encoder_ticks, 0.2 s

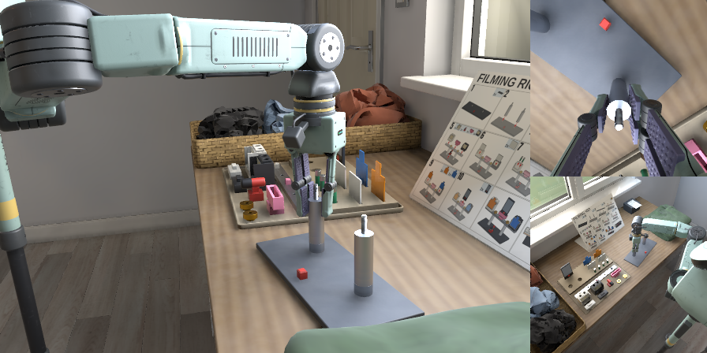R joints 76 103 -91 104 -77 86 159, 680 -197 96, 0 0 -100, -74 67 0, 24. Torso joints 600. Base. Camera 464 -926 376, 17 94 -29, 98 -19 -5
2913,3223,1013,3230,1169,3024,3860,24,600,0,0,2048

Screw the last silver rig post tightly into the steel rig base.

2913,3222,1013,3230,1169,3024,3860,15,600,0,0,2048
